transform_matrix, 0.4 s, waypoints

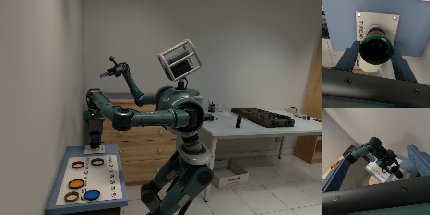R 436 -227 401, 42 90 -14, 81 -44 -39, 110. L 497 34 100, 0 1 -100, 100 -6 0, 58. Base. Camera 368 1180 524, -19 -95 -23, -98 18 7
right matrix: 0.411 0.810 0.419 0.436 -0.051 -0.438 0.897 -0.227 0.910 -0.390 -0.138 0.401; gripper: 0.110
left matrix: 0.055 0.998 -0.002 0.497 0.998 -0.055 0.009 0.034 0.009 -0.002 -1.000 0.100; gripper: 0.058
base: 0.000 0.000 0.000

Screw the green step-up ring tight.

right matrix: 0.410 0.810 0.419 0.436 -0.051 -0.438 0.898 -0.227 0.910 -0.390 -0.138 0.401
left matrix: 0.820 0.573 -0.006 0.497 0.573 -0.820 0.005 0.034 -0.002 -0.008 -1.000 0.100; gripper: 0.054
